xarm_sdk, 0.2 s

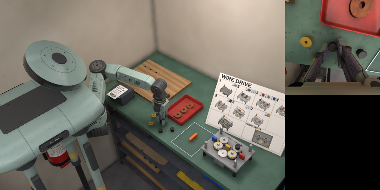R 601 -42 27, 0 0 -100, 28 -96 0, 22. Camera -168 -1031 1335, 42 62 -66, 77 -63 -10
arm.set_servo_cartesian([601.4, -41.8, 27.2, 180.0, 0.2, 16.0])
arm.set_gripper_position(159)

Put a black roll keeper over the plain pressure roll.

arm.set_servo_cartesian([602.9, -48.7, 38.2, 179.9, 0.1, 16.0])
arm.set_gripper_position(101)
